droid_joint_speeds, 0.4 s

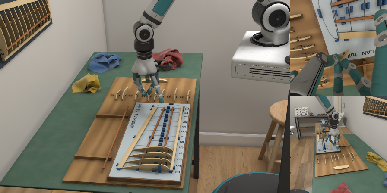R joints -29 31 112 0 36 -7, 489 236 90, 0 0 -100, 81 59 0, 2, tips 0 -8 146, 97 -32 141, 6 7 148, -6 7 147, -98 -32 141. Torso joints 717. Base. Camera -86 1622 840, 34 -82 -46, -93 -36 -5

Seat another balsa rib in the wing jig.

[-0.37, 0.01, -0.01, 0.00, 0.00, -0.30, 1.00, 0.000, 0.000, 0.000, -0.009, 0.004, 0.005, 0.000, 0.000, 0.000, 0.000, 0.000, 0.000, 0.000, 0.000, 0.000, 0.000, 0.000, 0.000, 0.000]
